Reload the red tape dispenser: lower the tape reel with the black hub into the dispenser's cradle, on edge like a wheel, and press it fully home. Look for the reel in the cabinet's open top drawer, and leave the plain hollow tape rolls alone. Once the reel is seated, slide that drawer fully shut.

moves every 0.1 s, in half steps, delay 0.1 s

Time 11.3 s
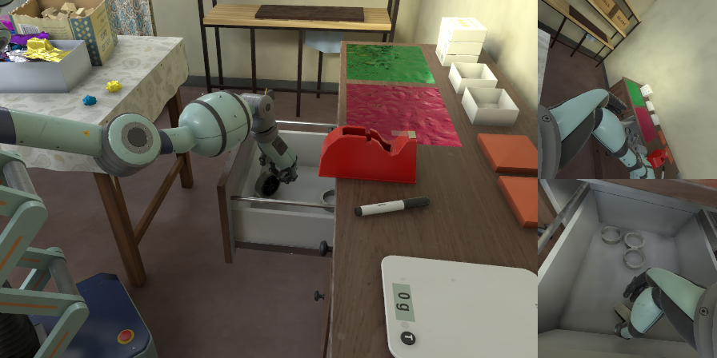C537 R506659467475589539582541460051t515514624i524579626m506580625r490540566e438592398 L402540500581519444452468419096t515512623i521394624m504394625r487393622e306585536

R488514492
hold
hold
hold
Rt500503500i500498500m500498500
Rt500506500i500495500m500495500
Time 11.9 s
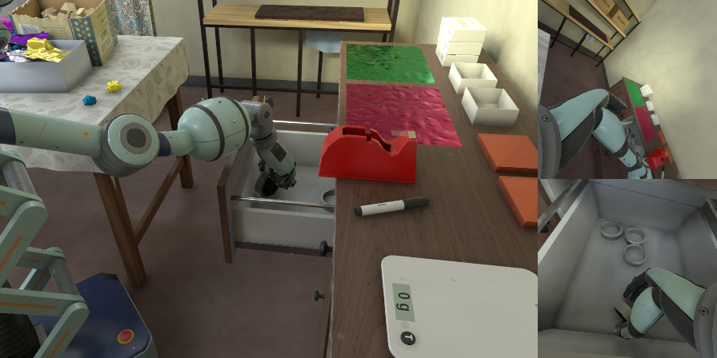C537 R506663467475589539582541460051t515514624i524579626m506580625r490540566e437593399 L402540499581519444451468419096t515512623i521394624m504394625r487393622e306585536

Ri500495500
Rt500504500i500495500m500495500
Rt500504500i500494500m500495500
Ri500494500m500495500
Rt500504500i500494500m500495500
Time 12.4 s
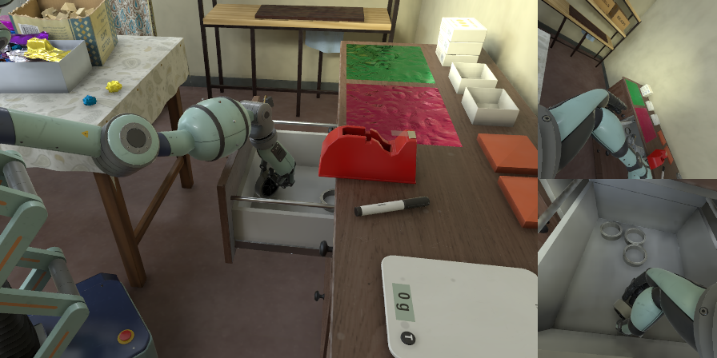C537 R506662467475589539582541460035t515521624i524571626m506572625r490540566e437593399 L402540499581519444451468419096t515512623i521394624m504394625r487393622e306585536

Rt500504500i500494500m500495500
Rt500504500i500494500m500495500
Rt500504500i500494500m500495500
Rt500505500i500494500m500495500
Rt500501500i500498500m500499500
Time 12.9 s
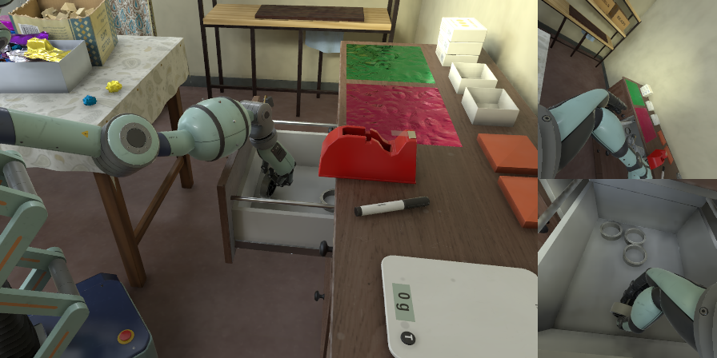C537 R506662467475589539582541460023t515525625i524563626m506565626r490540566e437593399 L402540499581519444451468419096t515512623i521394624m504394625r487393622e306585536

Rt500506499i499497499m500498499r500500499
Rt501511497i499495498m500496498r500500497
Rt501515496i499493497m500494497
Rt501513496r500500497
Rt501513497i499491498m500493498r500500497
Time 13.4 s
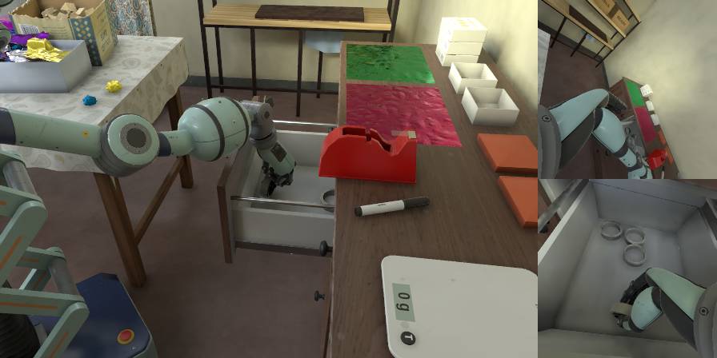C537 R506662467475589539582541460020t515528624i524562626m506564625r490540563e437593399 L402540499581519444451468419096t515512623i521394624m504394625r487393622e306585536

hold
Rr500500497
R493490494
R495472495i498492497r500501497
R499448498
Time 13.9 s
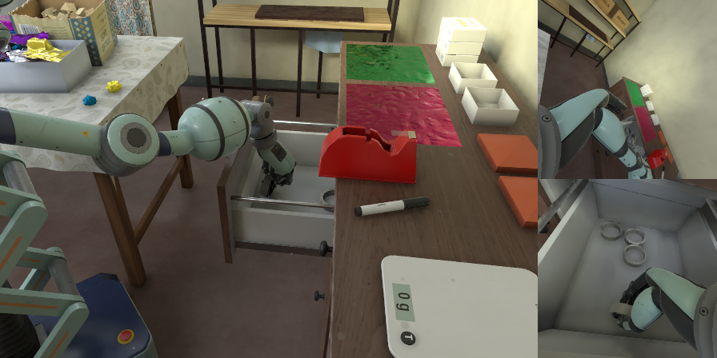C537 R506662467475589539582541460020t515527624i524561626m507563626r490540559e437593399 L402540499581519444451468419096t515512623i521394624m504394625r487393622e306585536

R499422498e516464509
R497402497r500501498e520462501
R497390495e520460503
R497388495500500500500e518458509
R497384497e519450515
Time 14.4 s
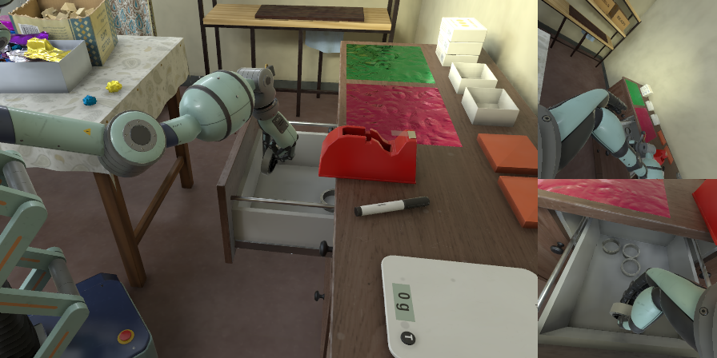C537 R507640467476589539582541459020t515527624i524561626m507563626r490542556e441589394 L402540499581519444451468419096t515512623i521394624m504394625r487393622e306585536

R497386495
R497386495500502500500
R498388491501506498500
R504390485502512494500t502514497m499493497r500501500
R508390477502520492500
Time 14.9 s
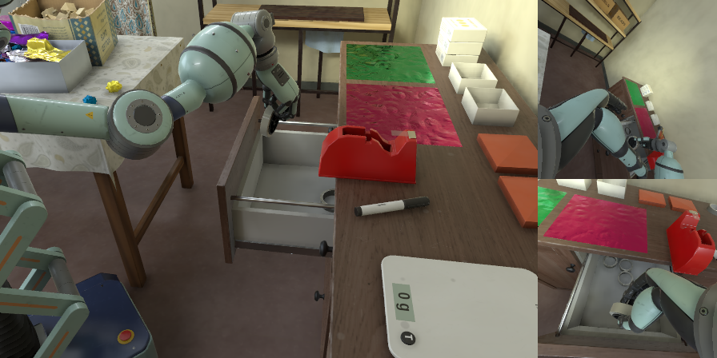C537 R507611467478589540581539457020t515527624i524561626m506563626r490542556e446580393 L402540500581519444451468419096t515512623i521394624m504394625r487393622e306585536

R512396472503528490500
R515400469504532487500
R518410466504534487500e509454507
R518416464504534487500
R521430460504534485500
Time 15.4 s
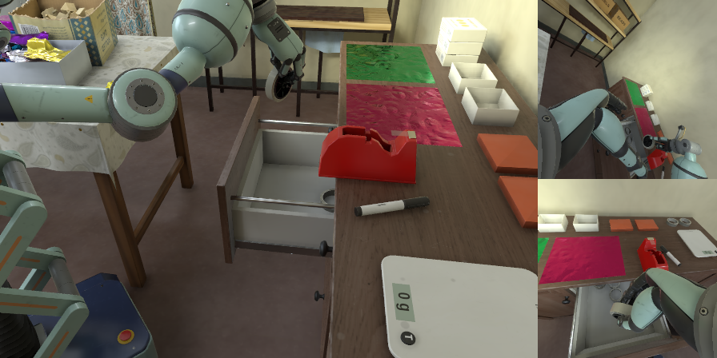C537 R513586460500589546571533437020t515527625i524561626m506563625r490543556e450570391 L402540500581519444451468419096t515512623i521394624m504394625r487393622e306585536

R523442461504534485500
R527458456504536487500
R530470452504536487500
R533484449504534485500
R535492447504534485500
